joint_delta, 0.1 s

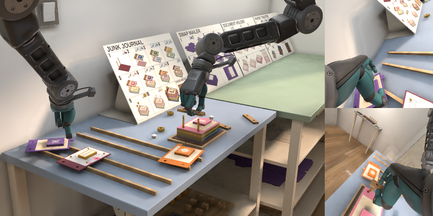R joints 0 39 -69 119 38 -52 -45, 118 -12 93, 0 0 -100, -28 96 0, 7, tips 18 31 106, 18 62 108, 7 45 63, -10 42 56. L joints 4 65 -62 103 -4 -20 63, 337 302 39, 0 0 -100, -92 40 0, 33, tips 15 -14 109, 16 -80 109, 6 -44 74, -10 -40 66. Torso joints 648. Base. Camera -704 787 496, 74 -60 -32, -63 -78 0

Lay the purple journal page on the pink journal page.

R500501500500501501499493t500503498i501495498r500500500 L572518441439570583439501t500500500i500500500m500500499r500500500 B500500500
